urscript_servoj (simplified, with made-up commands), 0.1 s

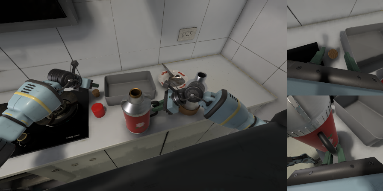R joints 35 46 -33 111 -109 60 -29, 455 -171 101, 31 64 -71, 90 -43 0, 14. L joints 75 20 -61 59 -124 51 2, 702 131 109, 55 -32 -77, -50 -86 0, 62. Torso joints 490. Base. Head -16 49. Camera 125 -21 610, 63 -18 -76, -27 -96 0
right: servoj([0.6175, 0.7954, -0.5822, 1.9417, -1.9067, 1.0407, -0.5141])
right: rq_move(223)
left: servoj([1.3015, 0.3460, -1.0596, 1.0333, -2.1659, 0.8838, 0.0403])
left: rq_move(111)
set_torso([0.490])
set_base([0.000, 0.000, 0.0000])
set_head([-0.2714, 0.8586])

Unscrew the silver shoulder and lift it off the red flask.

right: servoj([0.6170, 0.7935, -0.5837, 1.9411, -1.9140, 1.0378, -0.5129])
right: rq_move(255)
left: servoj([1.3433, 0.3916, -1.0565, 1.1514, -2.1394, 0.9988, 0.0682])
left: rq_move(19)
